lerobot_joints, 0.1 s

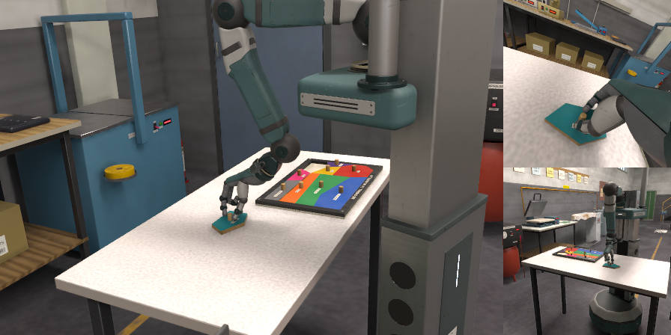R joints -28 78 128 -70 32, 375 199 830, 3 38 -92, 100 4 5, 11, tips 16 29 125, 16 65 125, 7 43 74. Torso joints 830. Base. Camera -569 985 1369, 70 -64 -32, -69 -72 -5
{"j1.pos": -27.5, "j2.pos": 77.9, "j3.pos": 127.5, "j4.pos": -70.2, "j5.pos": 32.5, "grip.pos": 11, "thumb_x.pos": 15.6, "thumb_y.pos": 28.5, "thumb_z.pos": 124.8, "index_x.pos": 15.6, "index_y.pos": 65.1, "index_z.pos": 125.0, "middle_x.pos": 6.7, "middle_y.pos": 43.3, "middle_z.pos": 74.2, "t1.pos": 829.7, "forward.pos": 0.0, "left.pos": 0.0, "turn_left.pos": 0.0}

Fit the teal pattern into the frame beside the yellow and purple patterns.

{"j1.pos": -26.9, "j2.pos": 79.3, "j3.pos": 127.1, "j4.pos": -71.5, "j5.pos": 42.8, "grip.pos": 11, "thumb_x.pos": 15.5, "thumb_y.pos": 28.7, "thumb_z.pos": 124.8, "index_x.pos": 15.5, "index_y.pos": 65.1, "index_z.pos": 125.0, "middle_x.pos": 6.6, "middle_y.pos": 43.3, "middle_z.pos": 74.3, "t1.pos": 829.7, "forward.pos": -0.2, "left.pos": 0.0, "turn_left.pos": 0.0}
